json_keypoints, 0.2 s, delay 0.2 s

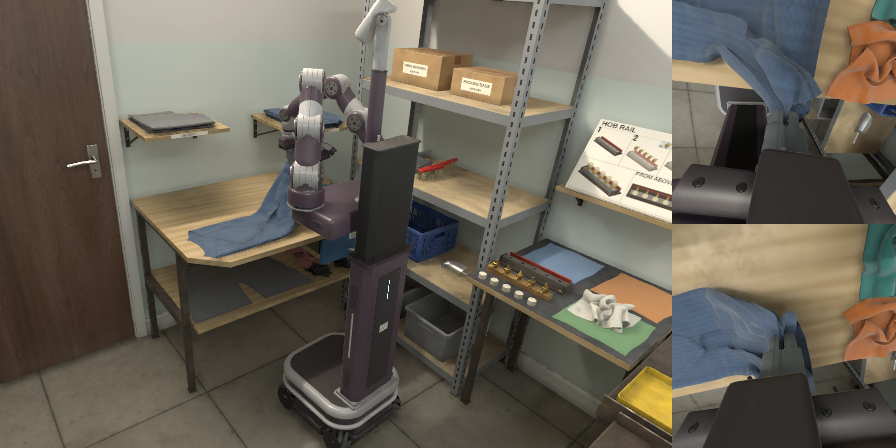R 489 -85 1046, -1 -10 -99, -7 -99 10, 3. L 287 -75 1047, 0 -18 -98, -7 -98 18, 4. Base. Camera -1135 1216 1744, 64 -63 -43, -68 -73 6
{"right": {"points": [489.7, -73.1, 1165.3, 489.8, -73.7, 1044.8, 488.2, -97.0, 1047.1]}, "left": {"points": [287.5, -53.5, 1164.8, 286.1, -86.5, 1048.8, 287.8, -63.2, 1044.6]}, "base": [0.0, 0.0, 0.000]}

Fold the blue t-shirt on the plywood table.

{"right": {"points": [482.0, -112.8, 1118.5, 481.1, -117.5, 998.1, 479.6, -137.3, 1000.6]}, "left": {"points": [287.6, -95.0, 1116.6, 284.9, -132.0, 1001.8, 287.0, -106.8, 996.5]}, "base": [-0.1, -0.1, 0.000]}
